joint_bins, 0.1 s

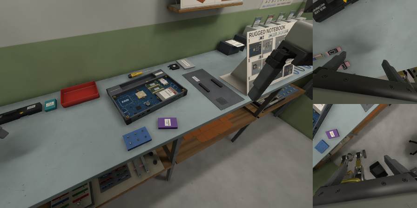R joints -14 121 38 126 -54 88 -131, 307 -263 1140, 0 0 -100, 0 -100 0, 110. L joints 82 94 -84 102 -90 88 0, 338 502 977, 0 0 -100, -14 -99 0, 106. Torso joints 438. Base. Camera 120 -2 1312, 69 -2 -72, -3 -100 0

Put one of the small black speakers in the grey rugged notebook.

127 129 128 128 128 128 128 255 128 128 128 127 128 128 128 245 128 127 128 136
